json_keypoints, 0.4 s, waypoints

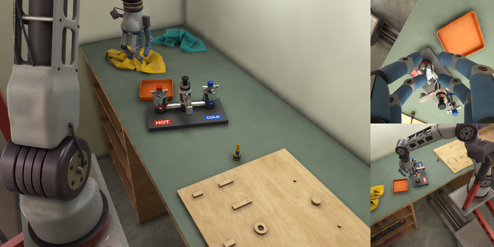R 625 438 216, -1 0 -100, 79 61 -1, 21, tips 18 -21 146, 18 16 145, -18 16 145, -18 -16 145. Base. Camera 348 -484 690, 34 69 -64, 90 -44 -1
{"arm": {"points": [625.7, 438.4, 335.9, 608.9, 425.3, 216.0, 641.2, 450.4, 215.7], "thumb": [18.4, -21.2, 145.8], "index": [18.4, 15.7, 144.9], "middle": [-18.4, 15.7, 144.9], "ring": [-18.4, -15.7, 144.9]}, "base": [0.0, 0.0, 0.000]}

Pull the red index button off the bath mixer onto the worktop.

{"arm": {"points": [671.1, 338.6, 325.0, 647.9, 330.5, 205.1, 692.8, 346.6, 204.8], "thumb": [18.4, -21.8, 146.5], "index": [18.4, 21.7, 146.6], "middle": [-18.4, 21.7, 146.6], "ring": [-18.4, -21.2, 146.5]}, "base": [0.1, 0.0, 0.000]}
